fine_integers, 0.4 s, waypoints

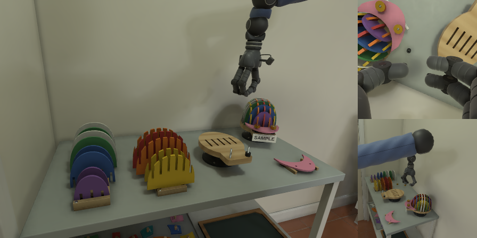R 751 -108 1040, 2 0 -100, -34 94 0, 25, tips 0 -24 158, 15 23 160, -15 23 160. Camera 59 504 1216, 86 -39 -32, -40 -92 5
75133,-10760,103987,-5382,30781,15,2456,0,-2430,15837,1517,2266,16016,-1517,2286,16009

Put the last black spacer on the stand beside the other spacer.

77383,-11039,101467,5736,30501,-144,2445,0,-2446,15841,1517,2278,16009,-1517,2296,16001
